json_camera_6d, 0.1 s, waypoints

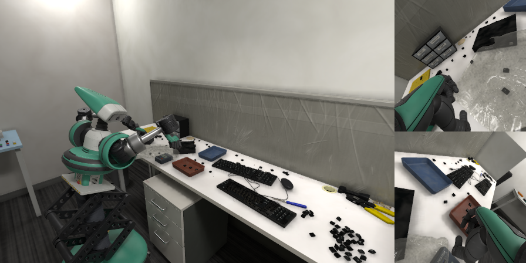R -161 133 1497, 2 94 34, 85 17 -50, 10, tips 17 29 106, 17 65 108, 7 43 74, -10 40 66, -21 39 59. L -453 77 1681, 2 95 32, -65 26 -72, 28, tips 16 -17 107, 16 -76 108, 6 -43 75, -10 -40 66, -22 -39 59. Base. Camera 702, -1 -94 -33
{"right": {"position": [-0.161, 0.133, 1.497], "rotation": [0.529, -0.295, 0.796, 0.848, 0.166, -0.502], "gripper": 0.010, "thumb": [0.017, 0.029, 0.106], "index": [0.017, 0.065, 0.108], "middle": [0.007, 0.043, 0.074], "ring": [-0.010, 0.040, 0.066], "little": [-0.021, 0.039, 0.059]}, "left": {"position": [-0.453, 0.077, 1.681], "rotation": [0.762, 0.197, -0.616, -0.647, 0.257, -0.718], "gripper": 0.028, "thumb": [0.016, -0.017, 0.107], "index": [0.016, -0.076, 0.108], "middle": [0.006, -0.043, 0.075], "ring": [-0.010, -0.040, 0.066], "little": [-0.022, -0.039, 0.059]}, "base": [0.000, 0.000, 0.000]}

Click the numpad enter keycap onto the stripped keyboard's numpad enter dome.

{"right": {"position": [-0.162, 0.133, 1.496], "rotation": [0.523, -0.296, 0.799, 0.852, 0.164, -0.497], "gripper": 0.011, "thumb": [0.017, 0.028, 0.107], "index": [0.018, 0.064, 0.108], "middle": [0.007, 0.043, 0.073], "ring": [-0.010, 0.040, 0.065], "little": [-0.022, 0.039, 0.059]}, "left": {"position": [-0.452, 0.078, 1.682], "rotation": [0.768, 0.200, -0.608, -0.640, 0.257, -0.724], "gripper": 0.028, "thumb": [0.016, -0.017, 0.107], "index": [0.017, -0.075, 0.108], "middle": [0.006, -0.043, 0.074], "ring": [-0.010, -0.040, 0.066], "little": [-0.021, -0.039, 0.058]}, "base": [0.008, 0.029, -0.005]}
